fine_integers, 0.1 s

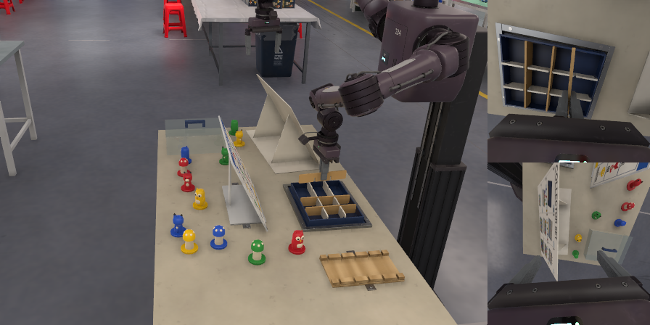R 496 -343 413, 0 0 -100, 95 31 0, 110. L 332 64 90, 0 0 -100, 14 -99 0, 3. Base. Camera 755 1404 840, -10 -88 -46, -99 10 3
49625,-34257,41327,-18481,-25393,-12,11000,33218,6398,9033,-31319,-2259,23,322,0,0,0

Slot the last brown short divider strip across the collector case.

49604,-34142,41369,-18486,-25403,12,11000,33216,5271,7581,-31459,-1031,20,22,0,1,0
